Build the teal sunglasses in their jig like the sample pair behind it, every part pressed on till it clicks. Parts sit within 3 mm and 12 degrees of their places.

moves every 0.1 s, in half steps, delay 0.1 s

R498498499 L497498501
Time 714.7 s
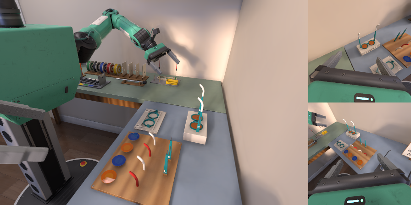C529 R451549305571553547553505415110e362592247 L520558436564555447426527439110e430509539

B495500500
B482500500
B466500500
R487494506 B454500500
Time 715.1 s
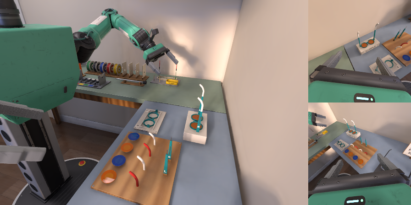C529 R447549306570553547553505415110e360592249 L516558438564555447426527439110e427509541

B449500499
B451500499
B460500500
B474500500
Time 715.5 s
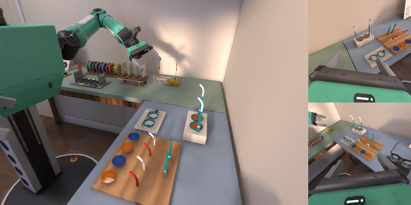C529 R426548316571553547553504415110e340592257 L495557447564554446426527439110e408508549

hold
hold
hold
hold
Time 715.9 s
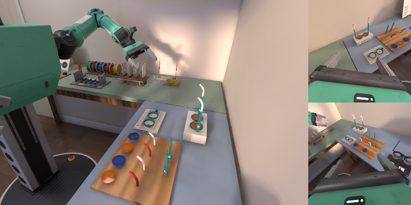C529 R423549317571553547552505415110e335592260 L493558449564555446426527439110e403509552

hold
L493496502
hold
hold
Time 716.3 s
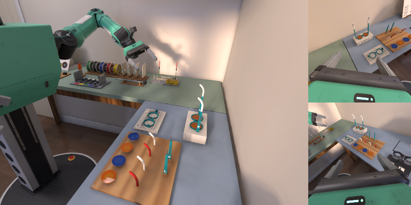C529 R423549317571553547553505415110e335592260 L492558449564555446426527439110e403509552

hold
hold
hold
L498500499
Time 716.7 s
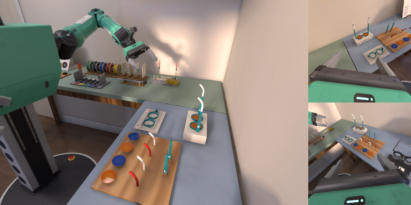C529 R423549317571553547553505415110e335592260 L492558449564555446426527439110e403509552

L501504496497500501500
L505508491497500503500
L507512486494500504500e529534502
L509516480493500506500e537546503
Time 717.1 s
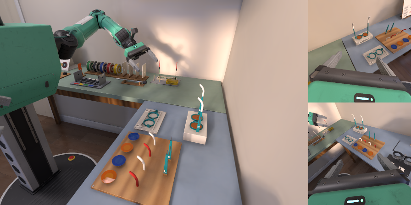C529 R423549317571553547553505415110e335592260 L493559447563555445425525438110e405510552

L511520476493500508500e542548501
L512526468492500510500e549548499
L513528460490502511500e559556490
L512532451491502514500e567562486
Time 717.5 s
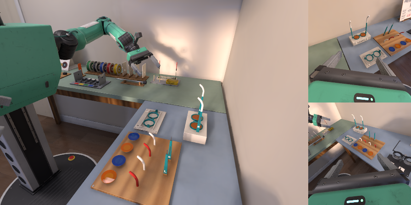C529 R423549317571553547553505415110e335592260 L496564441559556442424516437110e413520552

L511534442491504514500e574566478
L508536433493506514500e579566471
L507536424494506515500
L501536415495508513500
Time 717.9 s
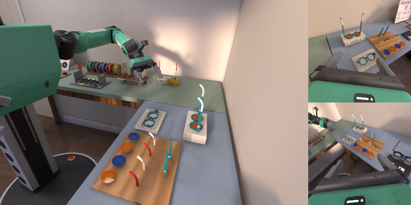C529 R423549317571553547553505415110e335592260 L499572428551558436420504440110e429534548

L497534409497510514500e586558444
L491532403500510513500e588550434
L484528398502510511500e590538424
L478528396503512510500e583538418
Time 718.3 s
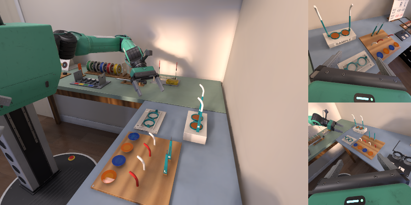C529 R423549317571553547553505415110e334591260 L498580407540562432416495446110e447546536

L474524397505514508500e579530412
L469522399508514507500e575522406
L465518404509512505500e569512406
L463516410509512503500e560508407
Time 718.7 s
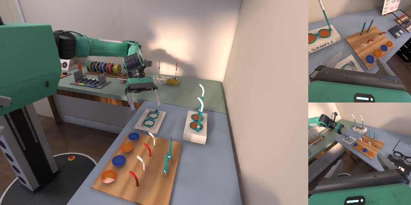C529 R423549317571553547553505415110e334591260 L493586385529567432412492454110e465553518

L463512416508512501500e551502412
L464510425509512499500e544494416
L465510434509510499500e537492418
L466506443509508499500e529494426
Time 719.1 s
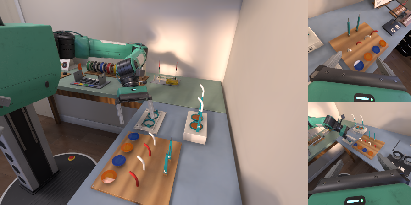C529 R423549317571553547553505415110e335592260 L485589367523572435408495461110e477553499

L469506452508508496500e523496438
L476504461508506496500e518494445
L479504471505504498500e513494458
L484500479503504499500e508494471
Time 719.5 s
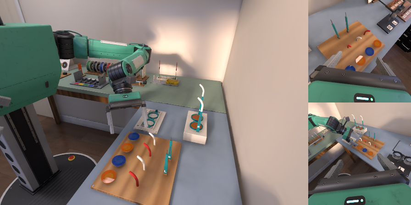C529 R423549317571553547553505415110e334592260 L479590357521576438406499466110e482552485

L490500488503502499500e506496479
hold
hold
hold
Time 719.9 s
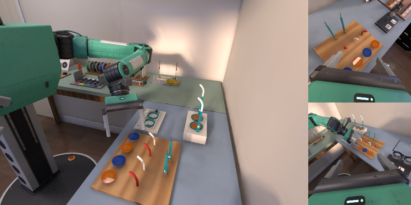C529 R423549317571553547553505415110e335592260 L477591354521577439406500467110e483550480

hold
hold
L499498504
L499496504
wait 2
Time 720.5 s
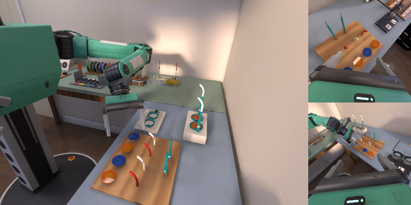C529 R423549317571553547553505415110e334592260 L478590355521577439406500467110e483550480

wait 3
L497512503500500500460
L497528503500500500460
L497546501500500500460
L497556501500500500471
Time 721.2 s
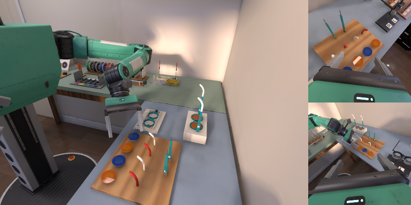C529 R423549317571553547553505415110e335592260 L477593355521577439406500467087e483552480

L495554502
L495540502e496518499
L497528501
L499520502
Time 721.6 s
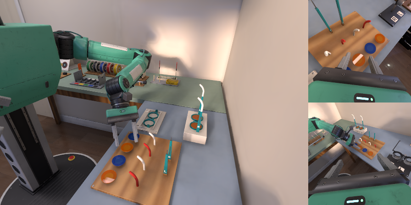C529 R423549317571553547553505415110e334592260 L477604355521577439406500467058e482558480

L499514502
L497506501
L497502501
hold
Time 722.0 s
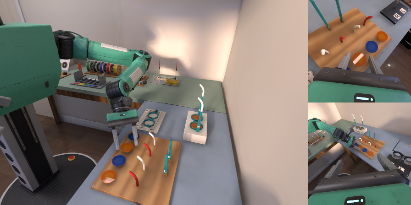C529 R423549317571553547553505415110e334592260 L477608355521577439406500467058e481560480

L499498502
L499498502500500500484
hold
hold
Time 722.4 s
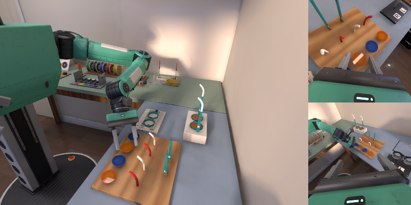C529 R423549317571553547553505415110e334592260 L477608355521577439406500467048e481560480

hold
hold
L499498502500500500496
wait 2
L499482504
L501468509
L509462527498502499500
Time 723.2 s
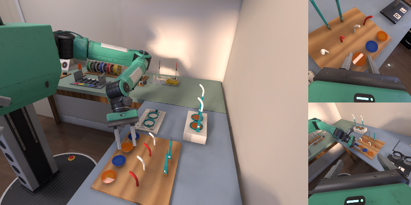C529 R423549317571553547553505415110e334592260 L477607355521577440406500467045e482559481

L519464547
L530468570e483464575
L536476588
L539484597502502501500
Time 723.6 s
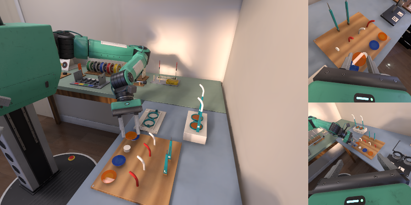C529 R423549317571553547553505415110e334592260 L481600364521576439405500468045e479553491

L541490598
L540492595
L539494597
L541498598501502498500e446478576
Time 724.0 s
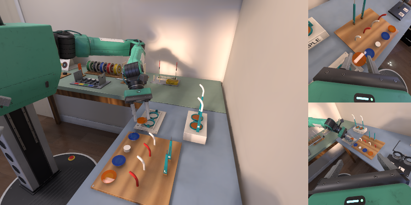C529 R423549317571553547553505415110e334592260 L490597385520577439405500469045e470548512

L540502595e447476570
L536506588
L530514575
L521520553
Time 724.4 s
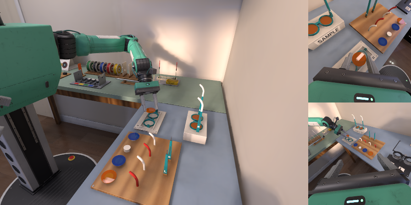C529 R423549317571553547553505415110e335592260 L498598405520576439405500470045e458544527

L512524530
L505524515
L501518504
L497512501
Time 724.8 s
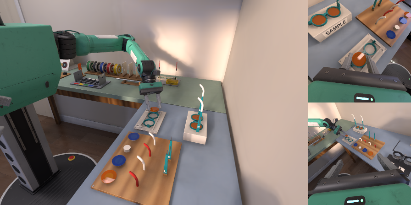C529 R423549317571553547553505415110e335592260 L502603413519577439405500470045e453544532

L498508499
hold
L498500499
hold
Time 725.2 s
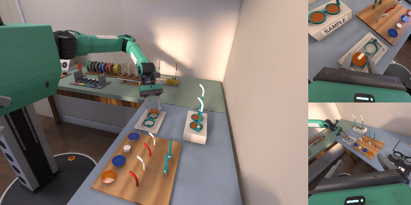C529 R423549317571553547553505415110e335592260 L502605413520577439405500470045e454545531

hold
hold
hold
hold
L498498499
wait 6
L496506501
L494512500
L492514497
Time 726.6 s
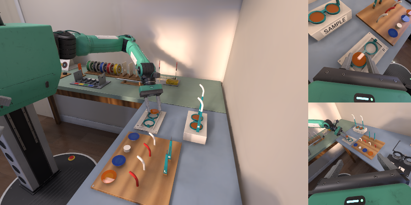C529 R423549317571553547553505415110e335592260 L502606413520577439405500470045e454545531

L494512498
L496508501
L496506501500502500510
L496502501500502500507
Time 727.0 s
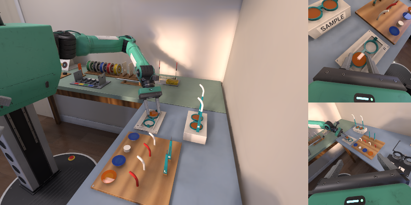C529 R423549317571553547553505415110e335592260 L501609413520577439405500470045e454546531

L498498499500500500500
hold
hold
hold
L497494501
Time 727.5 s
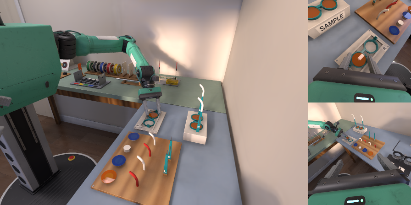C529 R423549317571553547553505415110e335592260 L500609413519577439405500470052e454546531

L497490501500500500474
hold
hold
hold
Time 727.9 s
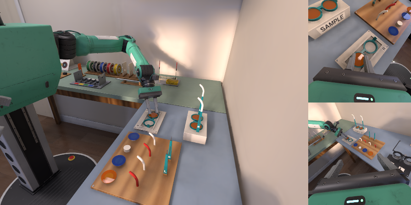C529 R423549317571553547553505415110e335592260 L500608413519577439405500470026e454546531

L500498500500500500486
hold
L497500501
L497504501
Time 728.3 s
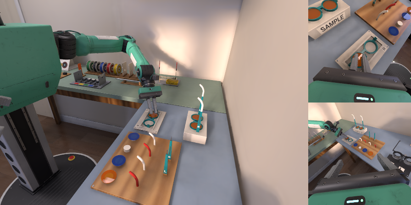C529 R423549317571553547553505415110e335592260 L501608413519577439405500470012e454546531

L497506501
L498510499
L498514499
L497518501
